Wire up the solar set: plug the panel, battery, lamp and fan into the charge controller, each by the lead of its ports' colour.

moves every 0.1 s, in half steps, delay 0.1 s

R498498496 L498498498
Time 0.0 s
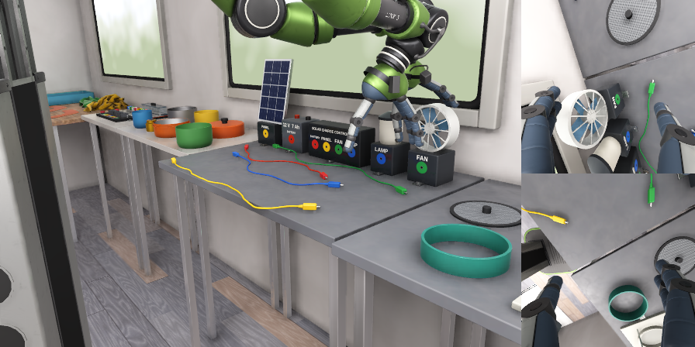C517 R558552468500600500598500520126t500425646i512574647m488574647e512474416 L593549508547588510414548482126t500575645i512426647m488426647e497486487

R498492496e504486503 L498492498
R498478496e504474501 L498478498e506476501
R496460497e504460501 L498460496e506460501
R496452497e504448501 L498450496e506448501
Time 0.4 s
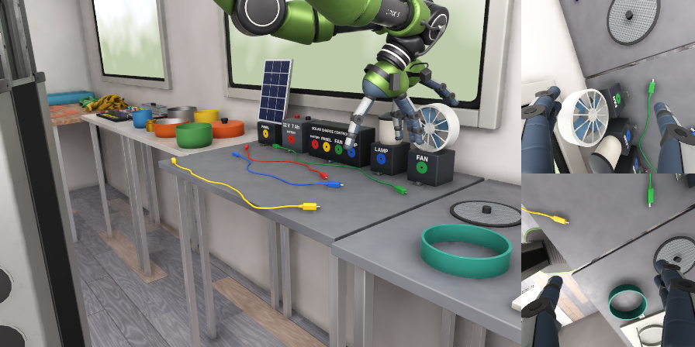C517 R558550468500600499598500520126t500425646i512574647m488574647e513473416 L593547508547588510414548482126t500575645i512426647m488426647e497485487

R496454497e504446503 L498454496e506448501
R496468497e506458503 L498468496e506462501
Re506474503 L498486498e506478501
hold
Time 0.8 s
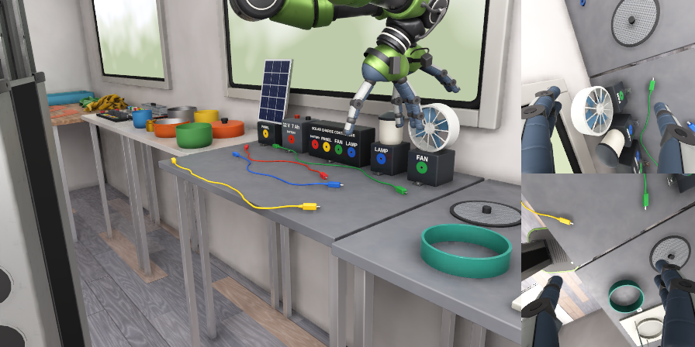C517 R558543468500600499598500520126t500425646i512574647m488574647e512465416 L593540507547588510414548482126t500575645i512426647m488426647e497477487

hold
L498496498
hold
Rt500501500i500499500m500499500 Lt500499500i500501500m500501500
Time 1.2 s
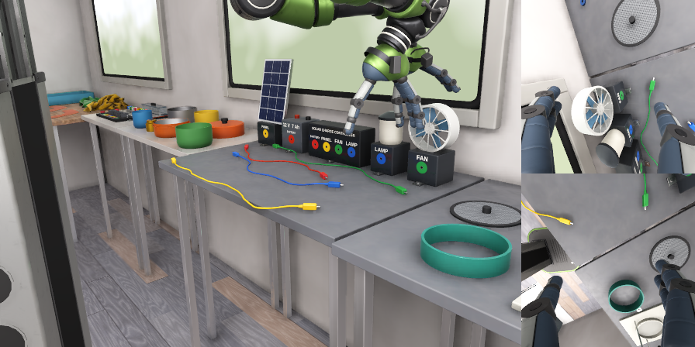C517 R558543469500600499598500520126t500425646i512574647m488574647e513465416 L593540508547588510414548482126t500575645i512426647m488426647e497477487

R513498488505500495500t500509500i500491500m500491500 L485506492502506502500t500491500i500509500m500509500
R535496475511500491500t500512500i500488500m500488500 L466524482507514507500t500488500i500512500m500512500
R559498452518502484500t500511499i500489499m500489499 L442542473510524513500t500489500i500511500m500511500
R570502429522502479500t500510499i500490499m500490499 L423556465514532516500t500489500i500511500m500511500
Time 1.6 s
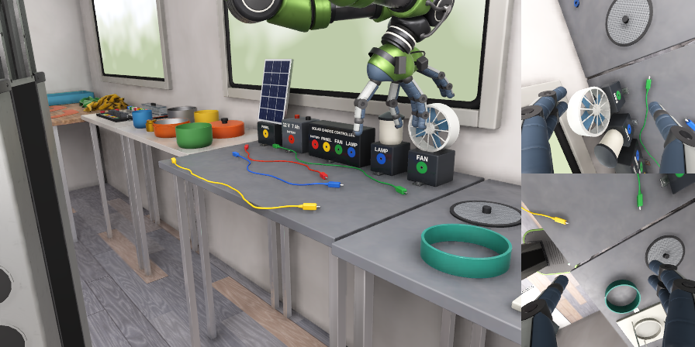C517 R562543467503600503598496520111t500435646i512563647m488563647e512466414 L589542506545589509412546488112t500565646i512436647m488436647e495478487

R563512404521502477500t500511500i500489500m500489500 L413560464514538516500t500489500i500511500m500511500
R548520387517502476500t500512500i500488500m500488500 L407560463514540518500t500489500i500511500m500511500
R527530376511502478500t500512500i500488500m500488500 L403556468514540518500t500489500i500511500m500511500
R506536372506502481500t500512500i500488500m500488500 L404552470516540518500t500489500i500511500m500511500
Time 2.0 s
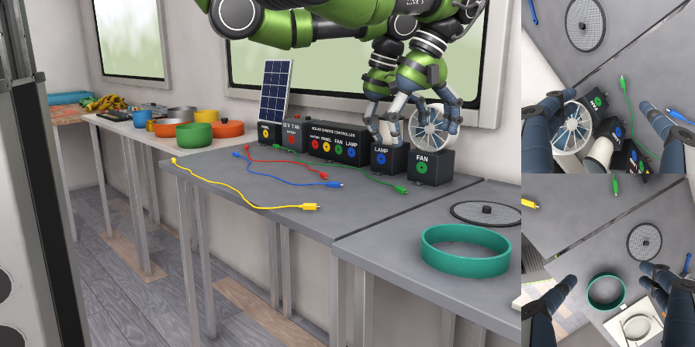C517 R573546450517597515597481518084t500449645i512550647m488550647e509478401 L574553500537592507408536512086t500552646i512449647m488449647e485486482

R486542373502500486500t500512500i500488500m500488500 L404550476516540516500t500489500i500511500m500511500
R471544377499500488500t500512500i500488500m500488500 L403546478514540516500t500489500i500511500m500511500
R457546382497502490500t500512500i500488500m500488500 L403542482514540516500t500489500i500511500m500511500
R447546386495502493500t500512500i500488500m500488500 L403536484516540516500t500491498i500507499m500507499
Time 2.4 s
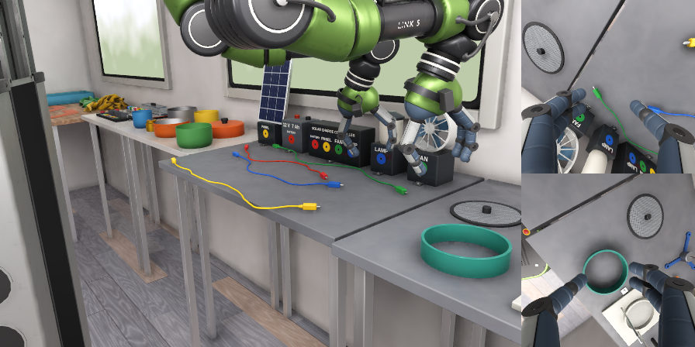C517 R571553428525595517595472517055t500464646i512535647m488535647e497490386 L557562496530595508411525538059t500538646i512463647m488463647e472494478

R436546391494502497500t500504499i500497499m500497499 L406532488516540516500t500497500i500503500m500503500
R428544394492500499500t500515496i500488498m500488498 L408528491516540516500t500492498i500507499m500507499
R421542401492500501500t500502500i500498500m500498500 L411524495516540516500t500483495i500514497m500514497
R416540406492500501500t500512497i500490498m500490498 L413520497516540516500t500496500i500504500m500504500
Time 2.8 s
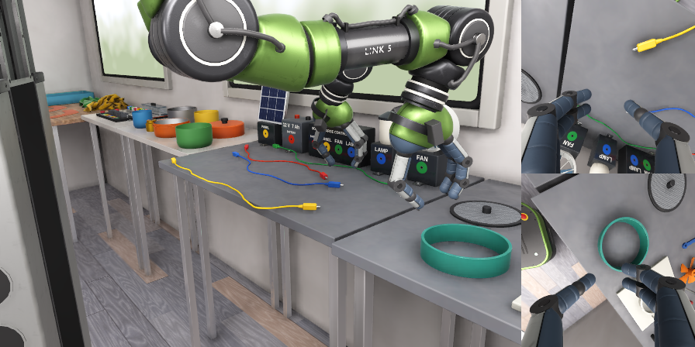C517 R560561408527595513594471517031t500477644i512524646m488524646e482498376 L540568494522597510421512561041t500529644i512471646m488471646e458499475

R412538412490502503500t500497502i500501501m500501501 L415514498516540514500t500507502i500496501m500496501
R411534420490502503500t500507498i500494499m500494499 L418510502516540514500
R423528431492500501500t500495502i500503501m500503501 L424506505514538512500
R438524441496500497500 L434502506514534512500
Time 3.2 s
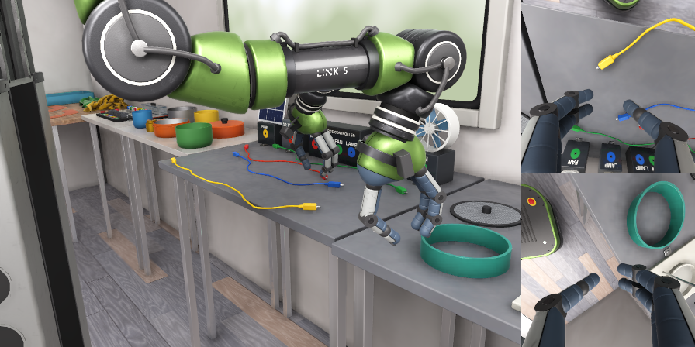C517 R545568393526596509595473518023t500481644i512520645m488520645e466501369 L526571494517597515438498579044t500531645i512471646m488471646e444501474

R459518461497500494500 L452500506511526509500
R479510478
hold
L498500500
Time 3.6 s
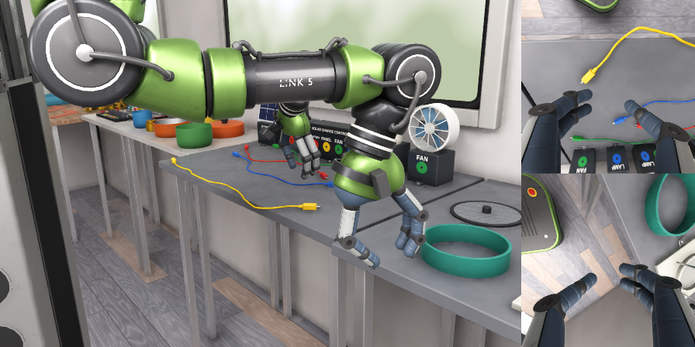C517 R538571386528596507594471519031t500475645i512524646m488524646e456502366 L518571495514597518450491586045t500532645i512470647m488470647e434502474

hold
hold
hold
hold
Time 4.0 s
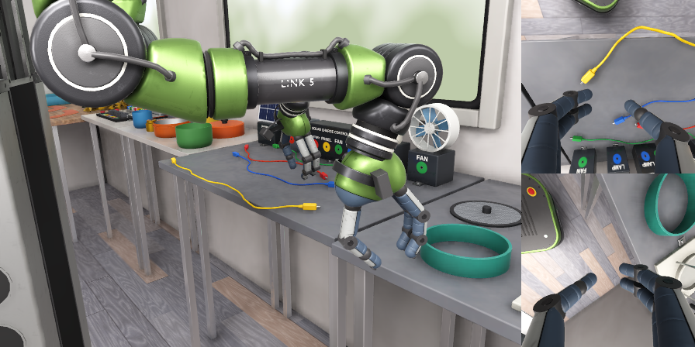C517 R538571386528596507594471519031t500475645i512524646m488524646e456502366 L518571495514597518450491586045t500532645i512470647m488470647e434502474

R496498499 L496498499
R496498500 L496498499
hold
R498498500
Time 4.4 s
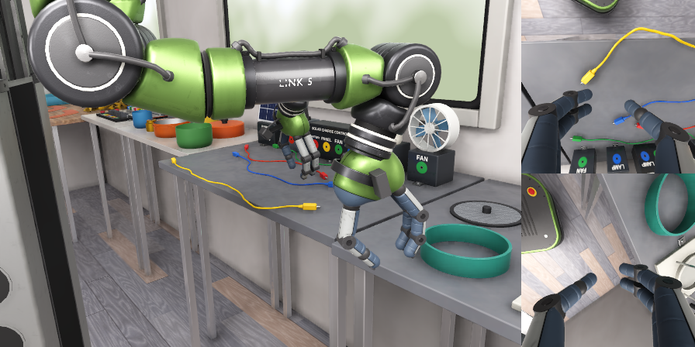C517 R538571386528596507594471519031t500475645i512524646m488524646e455502366 L518571495514597518450491586045t500532645i512470647m488470647e434502474

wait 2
B501501501
B504505504
B510512510
B516520517
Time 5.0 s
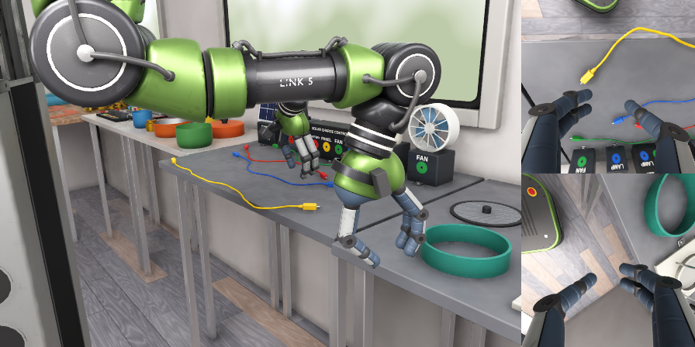C517 R538571387528596507594471519031t500475645i512524646m488524646e456502367 L517570496514597519450491586045t500532645i512470647m488470647e434502475

B523529524
B528536530
B533542535
B536546539
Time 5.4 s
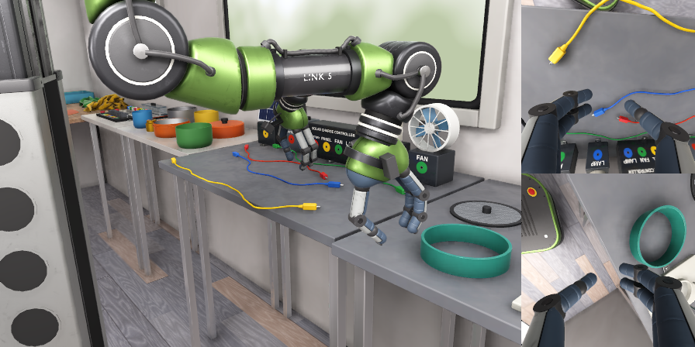C517 R547571408528596509592471525031t500475645i512524646m488524646e466502383 L518570515513597520444491582046t500532645i512470647m488470647e436502489

B538550542
B539552544
B540553545
B540552544
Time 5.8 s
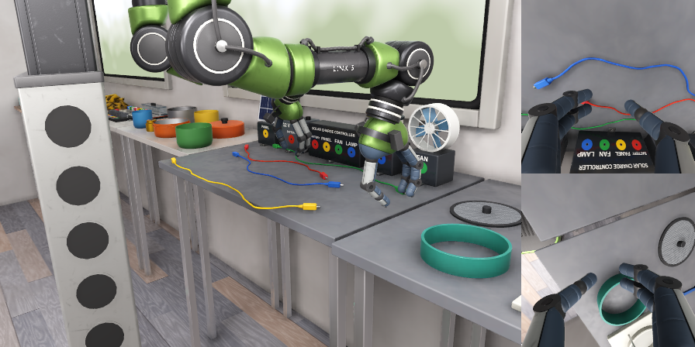C517 R558571449526596513588471537031t500475645i512524646m488524646e481502413 L517571551510597521434491575046t500532645i512470647m488470647e438502515

B538550543
B536547540
B533543536
B528536531
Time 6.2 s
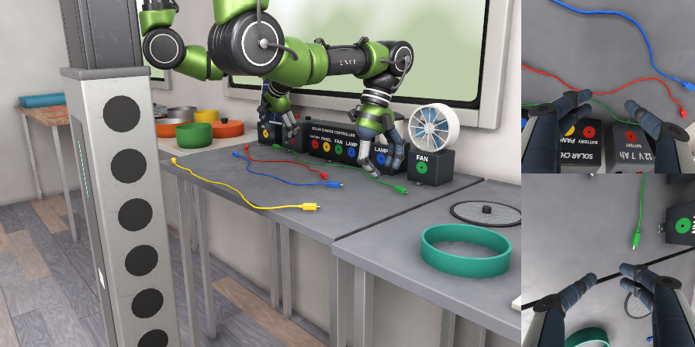C517 R564571492524596516583471548031t500475645i512524646m488524646e492502445 L510571588507597522425491566046t500532645i512470647m488470647e437502541

B523529525
B518522519
B512514512
B505506505
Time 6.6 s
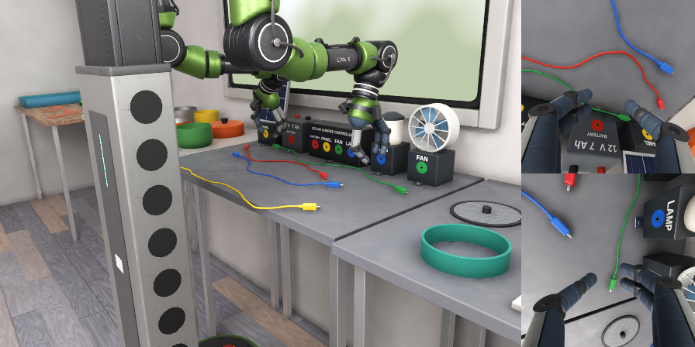C517 R565571519523596517579471555031t500475645i512524646m488524646e497502466 L503571610506597522420491559046t500532645i512470647m488470647e434502557

hold
hold
hold
hold
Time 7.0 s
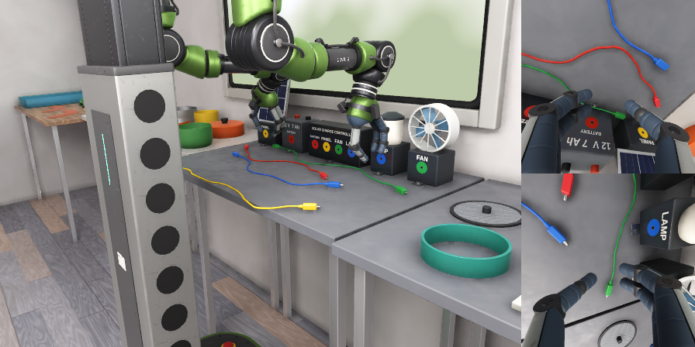C517 R565571521523596518578471555031t500475645i512524646m488524646e498502468 L502571611506597523419491559046t500532645i512470647m488470647e434502559

hold
hold
hold
hold
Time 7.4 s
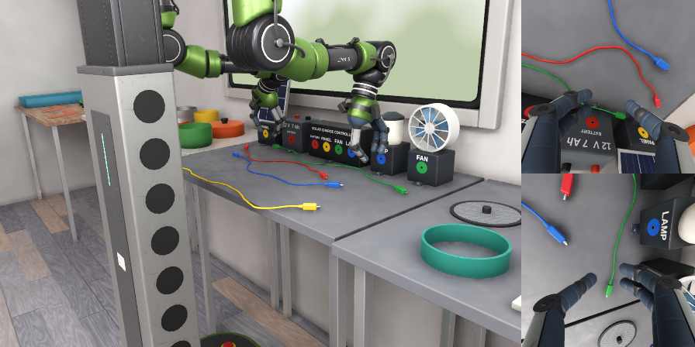C517 R565571521523596518578471555031t500475645i512524646m488524646e498502469 L502571612506597523419491559046t500532645i512470647m488470647e434502559

hold
R509502489 L496500519496502500500t500504500i500495500m500495500
R522506481 L493506541492502501500
R535512471496498500500 L492510567488504503500
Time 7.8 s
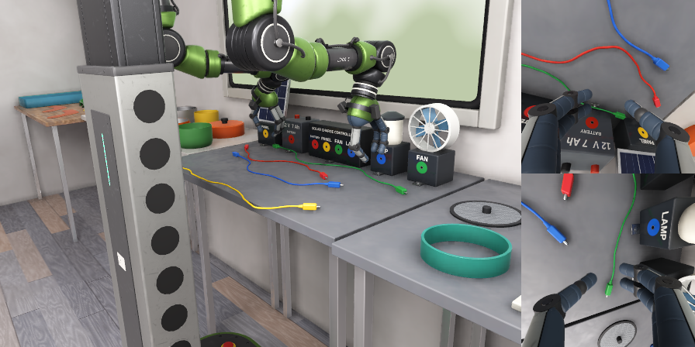C517 R565571520523596518578471555031t500475645i512524646m488524646e498502469 L502571612506597522420491559047t500533645i512469647m488469647e434502559

R542516465494498503500 L490512580486506504500
R545524460491498505500 L489516592484506504500
R545532460489498509500 L486522595484506504500
R538538465487498512500 L487528588484506504500
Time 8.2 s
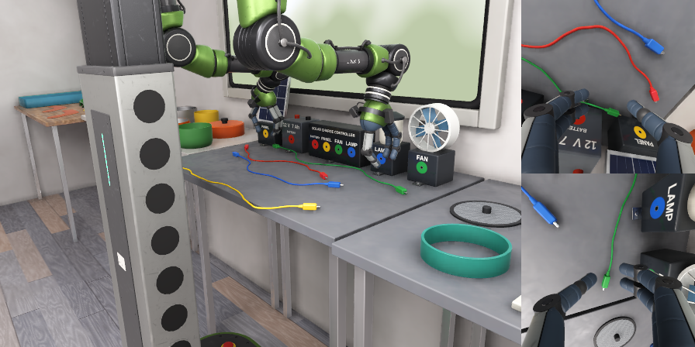C517 R572574515521597516578474557031t500475645i512524646m488524646e502502471 L501573626504599513422495562054t500536645i512465646m488465646e440501563

R531540472488498514500 L487532576486506504500
R522538481488500514500 L491530560490504501500
R517530488490500513500 L493526543492504501500
R507516493493500509500 L495516525
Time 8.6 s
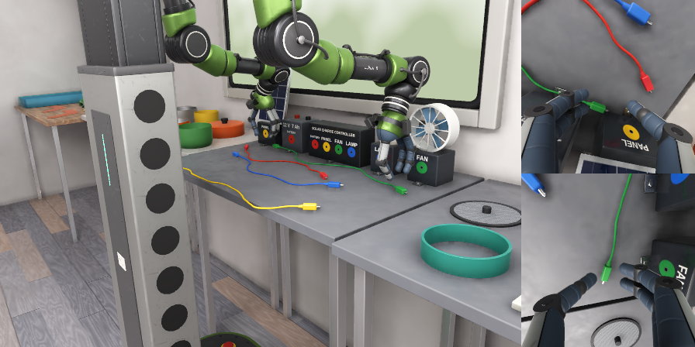C517 R579581510513599509579485559031t500475645i512524646m488524646e511501476 L499579640502600504424499565054t500536645i512465646m488465646e448500571

R501506496
hold
hold
hold
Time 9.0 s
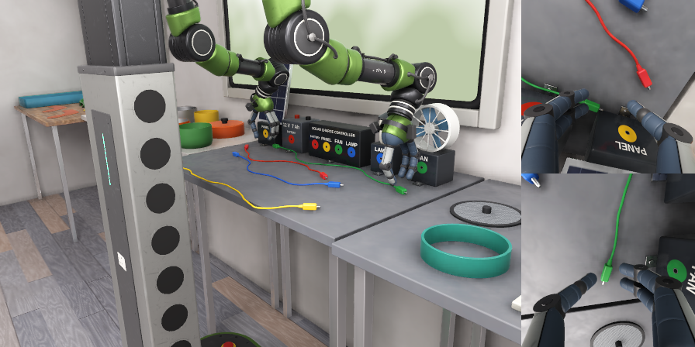C517 R580584509509599506579490560031t500475645i512524646m488524646e515500478 L498581643502600502425500566054t500536645i512465646m488465646e450499574

hold
hold
L500500500
R500500500 L500500500
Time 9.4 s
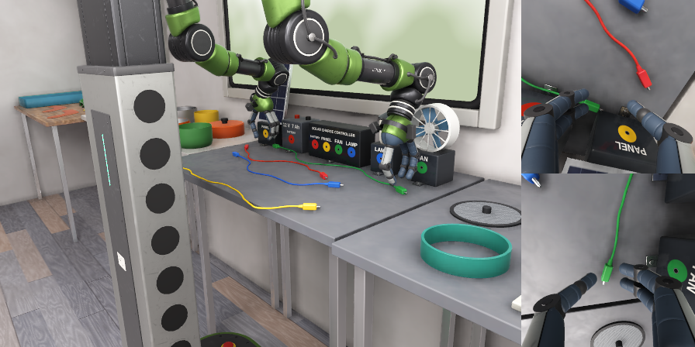C517 R580584509509599506579490560031t500475645i512524646m488524646e516500478 L498581643502600502425500566054t500536645i512465646m488465646e450499574

L500498500
hold
R500498498
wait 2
R500510500497500504500 L506508517
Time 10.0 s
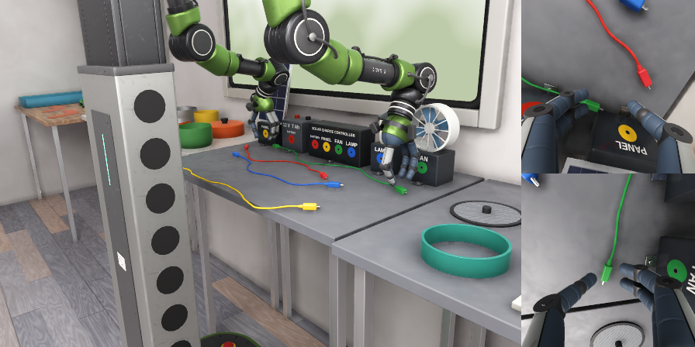C517 R580584509509599506579490560031t500475645i512524646m488524646e516500478 L499581643502600502425500566054t500536645i512465646m488465646e450499574

R498520500493502511500t500504500i500497500m500497500 L512518533
R500526502492502513500t500505500i500496500m500496500 L519524538
R500526500492502513500t500505500 L518526528
R500522500493500509500t500505500i500496500m500496500 L514524514
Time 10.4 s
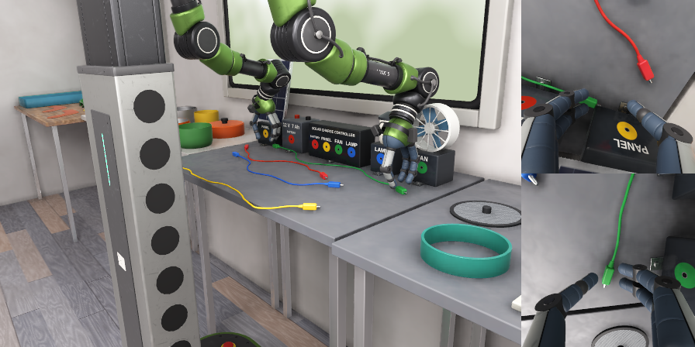C517 R580587509504600502580495559026t500478645i512522646m488522646e520499481 L500584647502600502425500566054t500536645i512465646m488466646e455497579

R498516498497500504500t500505500i500496500m500496500 L504520503
Rt500505500i500496500m500496500 L498514498
R498502498t500505500i500496500m500496500 L491510493
Rt500505500i500496500m500496500 L480510484502500504500
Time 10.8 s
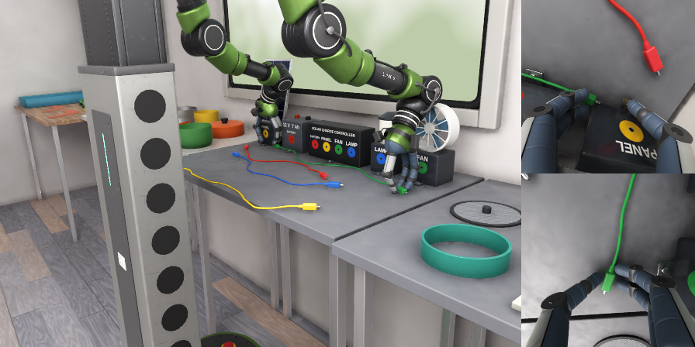C517 R580590509500600499581500559016t500484645i512517646m488517646e525497483 L503587650502600502425501566054t500536645i512465646m488465646e458496582

Rt500505500i500496500m500496500 L469508474503500508500
Rt500500499i500501500m500496500 L454506457508500513500
Rt500499499m500499500 L447504444512500519500m500499502
R498502498t500513495i500491497m500493497 L445502434515500520500
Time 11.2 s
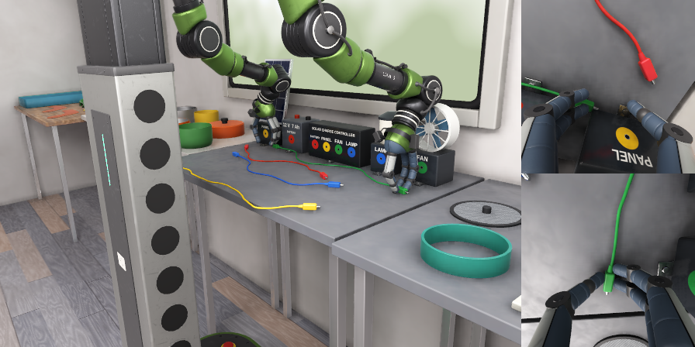C517 R580590509500600499581500559010t500487646i512515647m488514646e525497483 L499587647500600504425498566053t500536645i512465646m488466645e454498578

Rt500524488i500481493m500484493 L454496437514500516500
Rt500531482i500475489m500477489 L463492446511500511500
L472492457507500507500m500501499
L485482474502494504500
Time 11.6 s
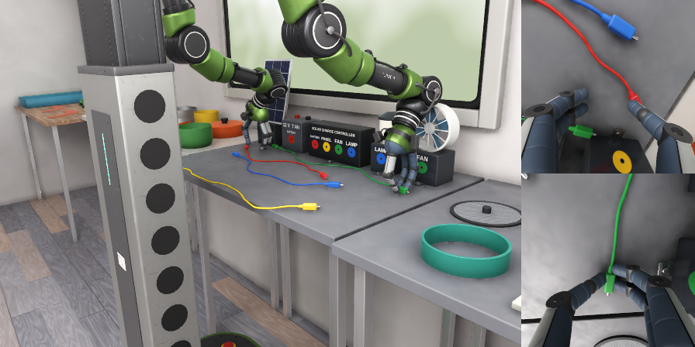C517 R580590509500600499581500559006t500490644i512514646m488513646e525497483 L490587636491599512425485565054t500536645i512465646m488464647e446500568

L496474486500486500500
Rt500527483 L503474492498474496500
L507482493497464494500t500496500i500504500m500504500
L507490491497458492500t500489500i500511500m500511500
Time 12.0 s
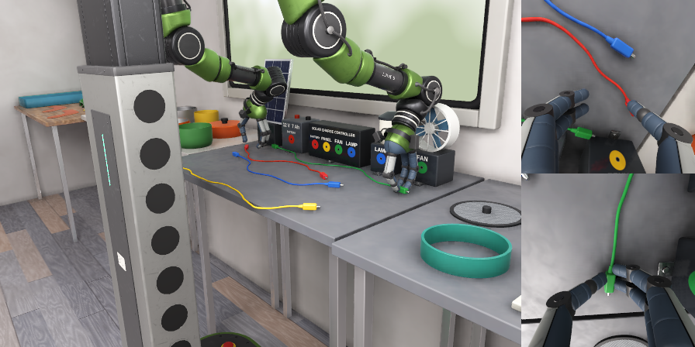C517 R580590509500600500581500559006t500491644i512514646m488513646e525497483 L489583633489599512421484559054t500536645i512465646m488465646e444501566

L509496489497456492500t500492498i500506499m500506499
L511498489497454492500t500498500i500502500m500502500
L511500489497454492500t500498500i500501500m500501500
L511500489497454492500t500487497i500511498m500511498
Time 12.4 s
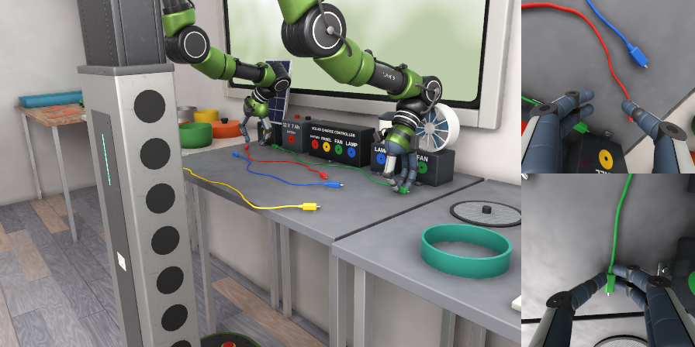C517 R580590509500600500581500559006t500491644i512514646m488514646e525497483 L490582631491599508407489536038t500528645i512472646m488473646e448500569

L511502489495456493500t500498500i500503500m500503500
L511502489495456493500t500494499i500505499m500505499
L511502491497456492500t500504502i500498501m500498501
L509502489497456492500
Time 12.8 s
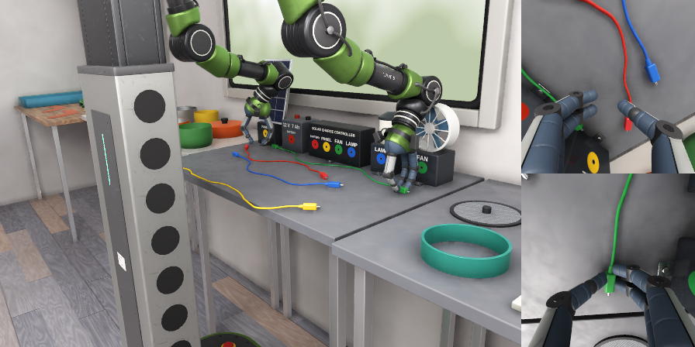C517 R580590509500600500581500559006t500491644i512514646m488514646e525497483 L493583629494600504401494509028t500522644i512477646m488478646e451499573

L509500489497456492500
L509500489497456492500
L509502491497460492500
L505502493498474496500
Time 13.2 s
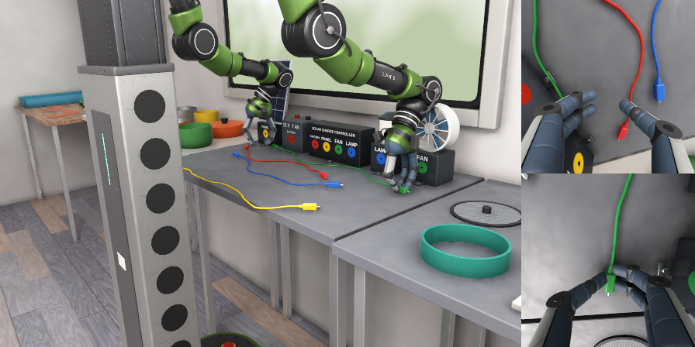C517 R580590509500600500581500559006t500491643i512514646m488514646e525497483 L495583627498600501402498482031t500524645i512476646m488477646e453498575

hold
hold
L498498498
hold
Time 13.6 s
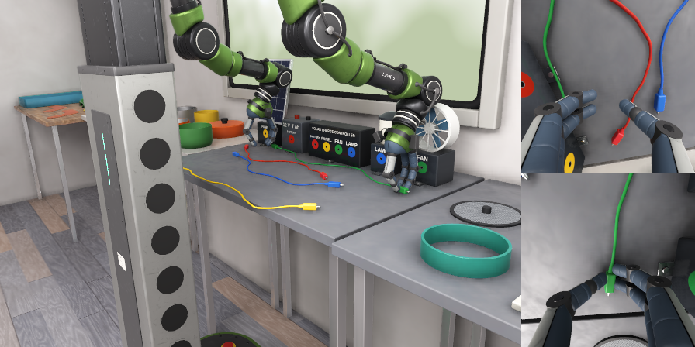C517 R580590509500600500581500559006t500491643i512514646m488514646e525497483 L496584626499600500404499471031t500524645i512476646m488477646e453498576

L500498498500502498500t500505500i500496500m500495500
L504498498504512498500t500513500i500487500m500487500
L509498495505524495500t500520500i500480500m500480500
L513498494509534493500t500518500i500481500m500481500
L515498492509540493500i500488500
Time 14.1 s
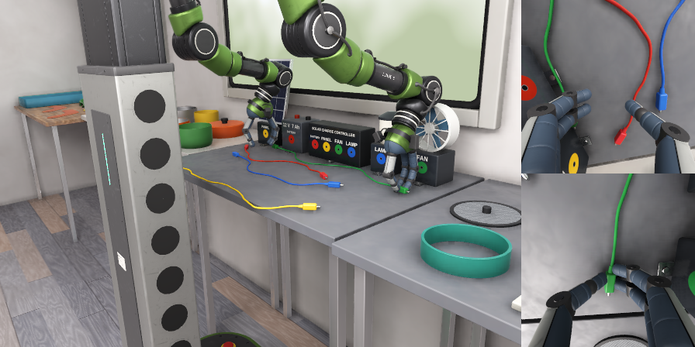C517 R580590509500600499581500559006t500491643i512514646m488514646e525497483 L496583626501600501403501477054t500536646i512465647m488465647e452499575

L517498494511542493500
L517498494511542493500t500502500m500498500
L518498496511542491500
L518498496509542491500
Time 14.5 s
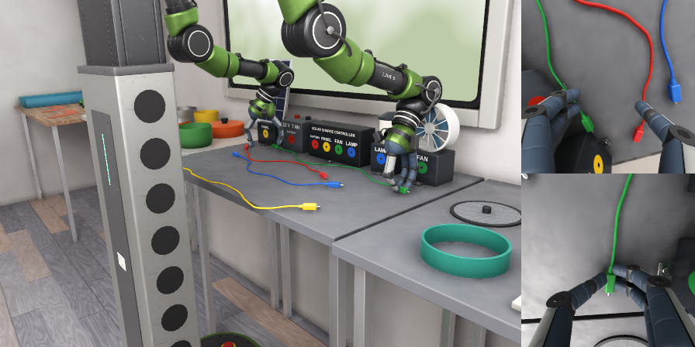C517 R580590509500600500581500559006t500491643i512514646m488514646e525497483 L500583625506600507400506502077t500547646i512454647m488453646e449500571

L518498496509542493500
L516498496511544493500
L516498498511544493500
L516498500511542491500
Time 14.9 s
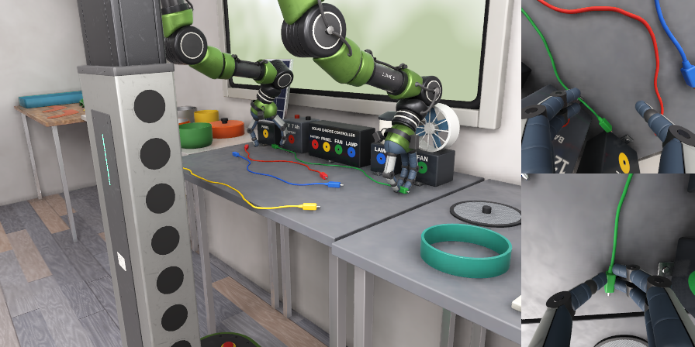C517 R580590509500600500581500559006t500491643i512514646m488514646e525497483 L503583625513599510405510528078t500548646i512453647m488453647e445501567

L516500502511542491500
L517500504511542491500
L517500506511542493500
L517500508511542493500
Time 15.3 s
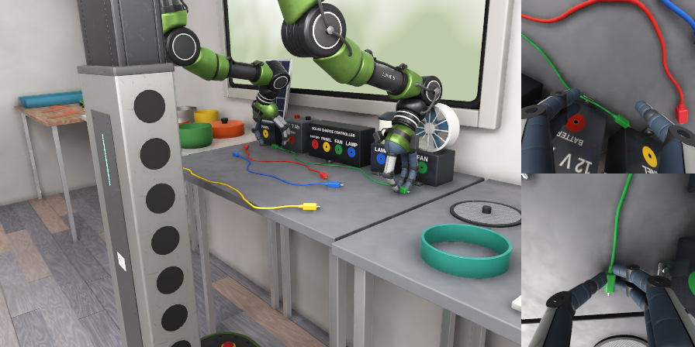C517 R580590509500600500581500559006t500491643i512514646m488514646e525497483 L506583625521597511416512553078t500548646i512453647m488453647e441501563

L515500508511542493500
L513500508511542491500
L513500510511544491500
L513502510511544491500
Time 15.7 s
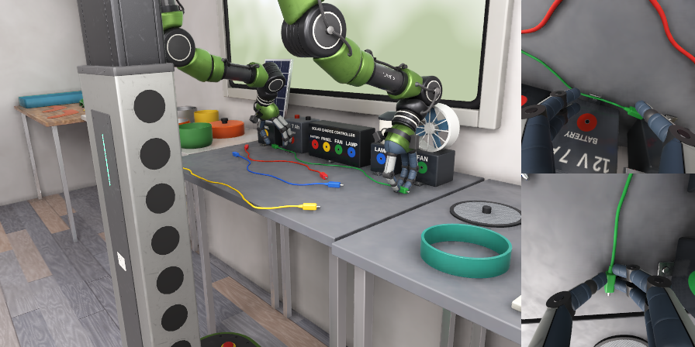C517 R580590509500600500581500559006t500491643i512514646m488514646e525497483 L510583627529595511433511574078t500548646i512453647m488453647e438502561

L513502510511542491500
L514500512511540491500
L516500512509536493500
L518500514507530495500
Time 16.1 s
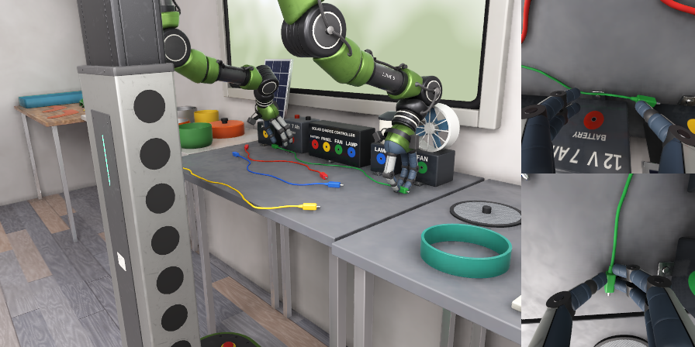C517 R580590509500600500581500559006t500491643i512514646m488514646e525497483 L513584629536593508456509589078t500548646i512453647m488453647e435502560

L513500510506520497500
hold
hold
hold
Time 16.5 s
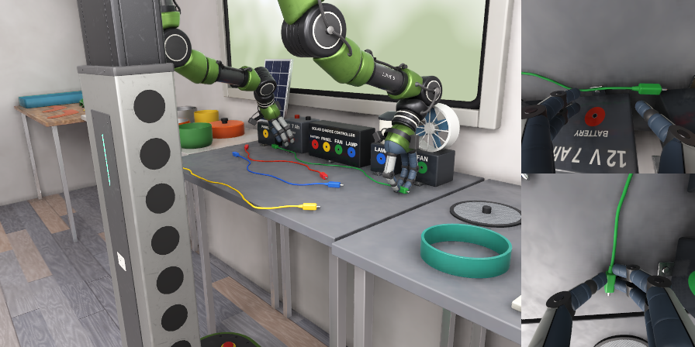C517 R580590509500600500581500559006t500491643i512514646m488514646e525497483 L516584631539592506469507595078t500548646i512453647m488453647e436502560

hold
L500512500498500498500
L502524502
L502530502
L500528500500500500500
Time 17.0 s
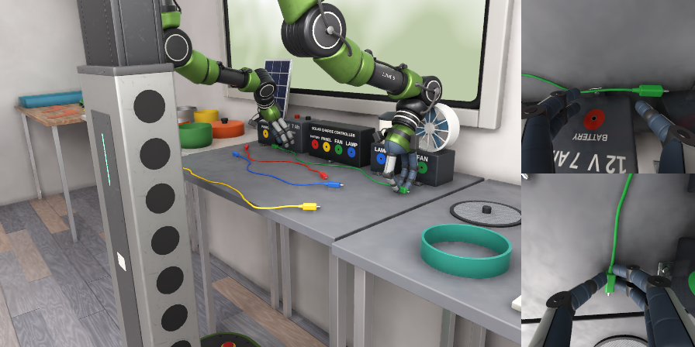C517 R580590509500600500581500559006t500491643i512514646m488514646e525497483 L516586631540592505469508595078t500548646i512453647m488453647e436502561

L494518497
L487508492498500500500
L480504482496496500500
L472504473492492503500
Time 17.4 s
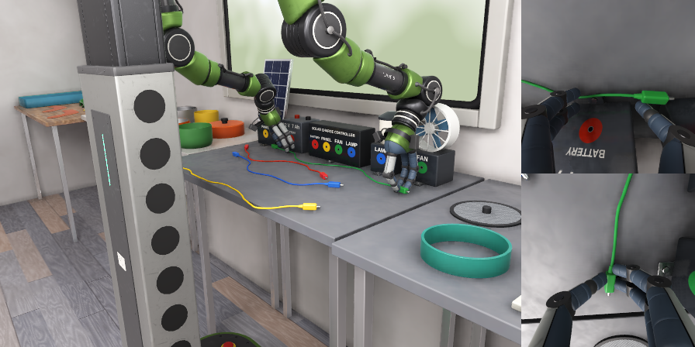C517 R580590509500600500581500559006t500491643i512514646m488514646e525497483 L516589631540592506470507595078t500548646i512453647m488453647e437502561

L471502463489482507500
L474502455487474510500
L477502448485468512500
L479502446483464512500
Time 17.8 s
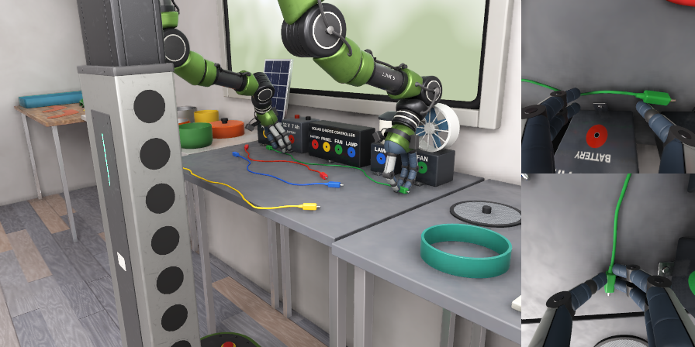C517 R580590509500600500581500559006t500491643i512514646m488514646e525497483 L512589626537593505461510592079t500549645i512453647m488453647e434502559

L482502450483462512500
L486502455483462512500
L494498470486462514500t500498500
L500494486488462514500t500495500i500504500m500504500
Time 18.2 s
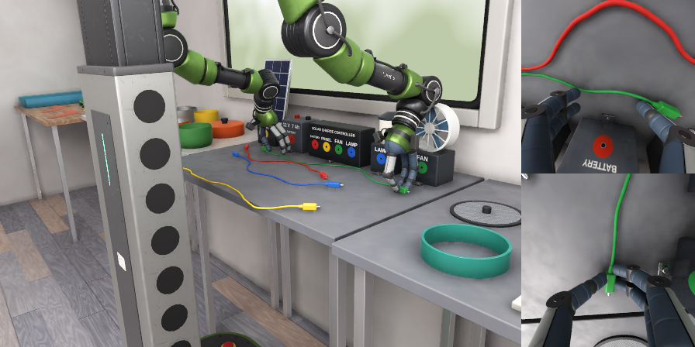C517 R580590509500600500581500559006t500491643i512514646m488514646e525497483 L509588618529596505441513580079t500549645i512453647m488453647e434502559

L502488498489462511500t500488500i500512500m500512500
L497482506491462509500t500488500i500512500m500512500
L489480509493460507500t500488500i500512500m500512500
L483480512493458507500t500488500i500512500m500512500
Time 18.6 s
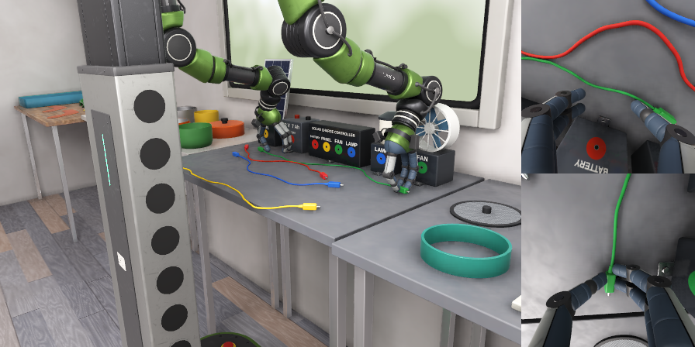C517 R580590509500600500581500559006t500491643i512514646m488514646e525497483 L508587617520598505424513564060t500539645i512462647m488462647e440501562

L480484515493456507500t500495500i500503500m500504500
L478488517493454507500t500491498i500507499m500507499
L476494517493454507500t500497500i500504500m500503500
L476496517493454507500t500496500i500505500m500505500
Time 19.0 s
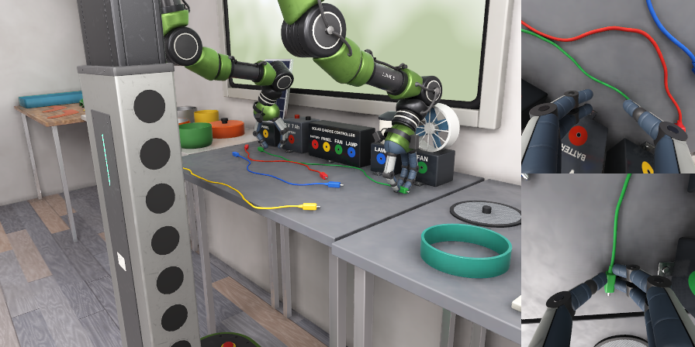C517 R580590509500600500581500559006t500491643i512514646m488514646e525497483 L505584620515599506409512540041t500529645i512471647m488471646e443501565

L476496517493454507500t500490498i500508499m500508499
L474498517493454507500t500499500i500502500m500502500
L474498519493454507500t500493499i500506499m500506499
L474498517493454507500t500504502i500498501m500498501
